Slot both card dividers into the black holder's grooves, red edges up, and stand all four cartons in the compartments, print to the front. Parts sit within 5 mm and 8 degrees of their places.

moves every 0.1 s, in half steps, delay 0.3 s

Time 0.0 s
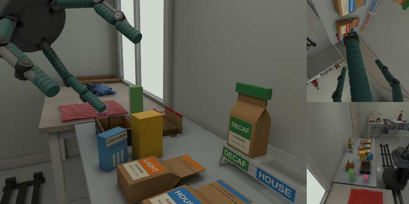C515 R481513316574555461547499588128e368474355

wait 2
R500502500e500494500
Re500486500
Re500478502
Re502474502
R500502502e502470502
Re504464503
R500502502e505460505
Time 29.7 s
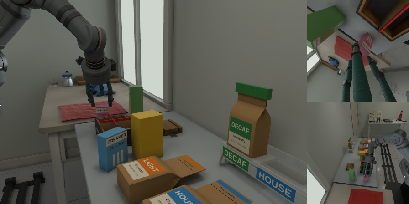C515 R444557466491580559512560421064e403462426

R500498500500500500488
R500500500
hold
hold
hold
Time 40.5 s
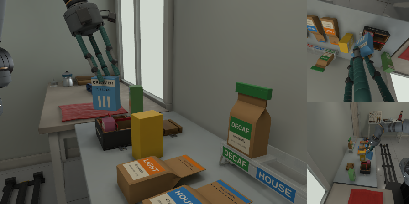C515 R463523412537593493410537522043e378446427

R488498532500538500500
R488502532500538500500
R487506530502540500500
R489510528502540500500
R489516527500538500500
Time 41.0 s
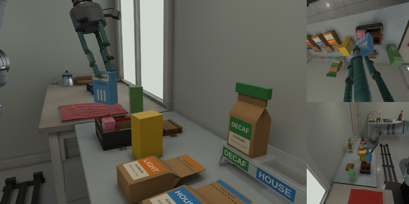C515 R459520422530593479425537556043e378447432

R490526523500536500500e523518520
R493532519500534500500e525524521
R494532511502528500500
R497530504502520500500
R498518500
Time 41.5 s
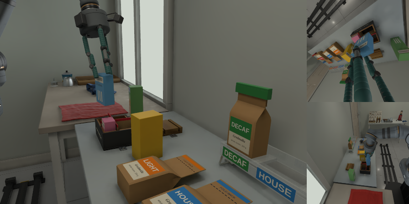C515 R456524430520593470450536578043e384450438

R500506500500502500500
R500500502
hold
hold
R494504499498500500500
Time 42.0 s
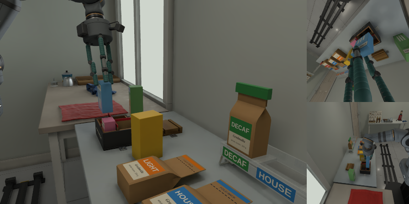C515 R455530431515593467463536585043e387453440

R488512500498502500500
R490520500
R496526499
R500530500
R502530500
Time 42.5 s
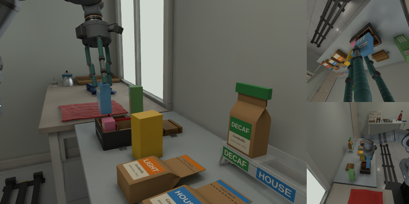C515 R454532431515593466463537585043e386453440

R504530499
R507530497
R504534499
R500540500
R498548502
